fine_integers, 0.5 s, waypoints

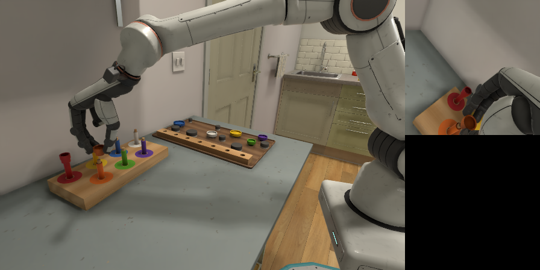R 795 157 987, 3 -1 -100, 100 4 3, 21, tips 21 44 176, 34 87 178, 9 87 178, -14 61 79, -31 59 72. Base. Camera 405 593 1248, 24 -89 -39, -96 -27 3
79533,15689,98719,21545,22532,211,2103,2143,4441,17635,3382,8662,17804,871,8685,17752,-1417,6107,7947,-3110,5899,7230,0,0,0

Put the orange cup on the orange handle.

79655,16289,98280,21546,22540,361,650,2233,5812,17241,3234,7870,17552,811,8114,17552,-1437,6149,7910,-3041,5867,7223,-5,0,-2
